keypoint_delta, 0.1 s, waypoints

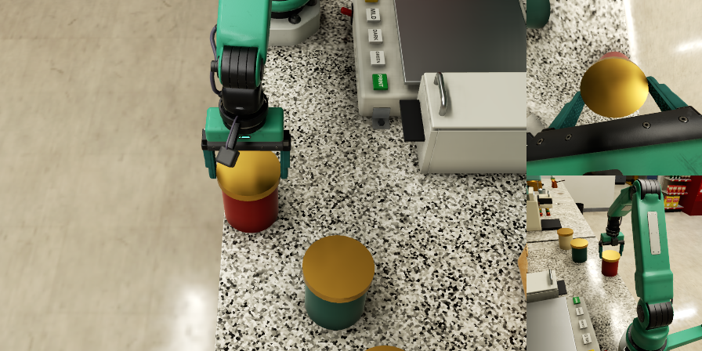R -50 874 672, 0 100 -1, -100 0 3, 101. Camera 989, -2 80 60, 100 3 0

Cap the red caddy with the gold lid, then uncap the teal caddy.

R501500500508500501490500501
